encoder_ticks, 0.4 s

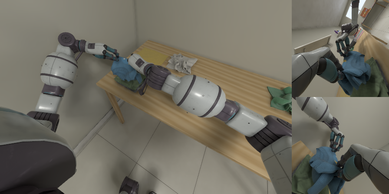R joints 86 16 -81 109 4 -42 31, 656 313 964, 62 36 -70, 14 82 55, 1, tips 20 43 154, 34 63 155, 7 66 156. L joints 36 42 21 92 110 -85 -91, 658 471 964, 55 -45 -71, -2 84 -55, 0, tips 20 -46 154, 29 -66 156, 6 -65 156. Torso joints 443. Base. Head 26 54. Camera 199 32 1388, 52 25 -81, 44 -90 0
3031,2230,1126,3293,2097,1575,2403,1,20,43,154,34,63,155,7,66,156,2460,2525,2291,3096,3302,1079,1016,0,20,-46,154,29,-66,156,6,-65,156,443,0,0,2048,2342,2667

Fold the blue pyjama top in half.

3064,2230,1125,3307,2187,1552,2426,0,24,74,141,29,44,146,7,53,150,2461,2558,2278,3110,3304,1068,1098,0,25,-78,141,28,-42,146,7,-54,150,445,0,0,2048,2342,2667
